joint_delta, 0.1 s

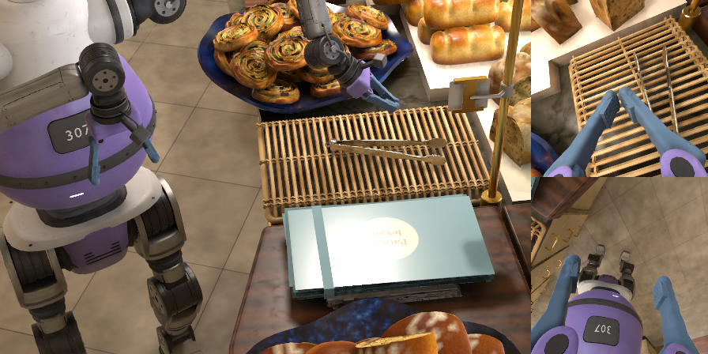R joints 101 8 -80 87 -80 102 -100, 445 17 305, 0 0 -100, 0 -100 0, 100. L joints 9 112 -59 116 19 -45 -53, 320 683 96, 39 62 -68, 85 -53 0, 2. Torso joints 316. Camera 1673 -258 1324, -69 31 -66, 46 88 -7

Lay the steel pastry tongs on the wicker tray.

L472517563530606516420540
